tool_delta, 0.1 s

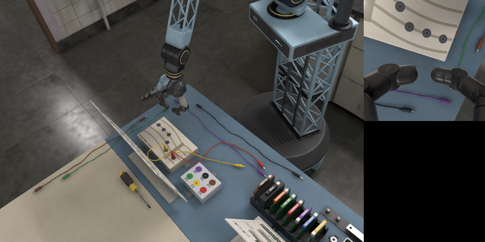R -187 1034 924, -22 97 -14, -81 -10 57, 17, tips 0 -21 158, 30 125 157, 0 19 160, -30 125 156. Base. Camera 1157, -10 77 63, 99 13 0

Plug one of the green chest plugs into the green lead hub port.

R485520505499480502499t500500500i500500500m500500500r500500500 B500500500
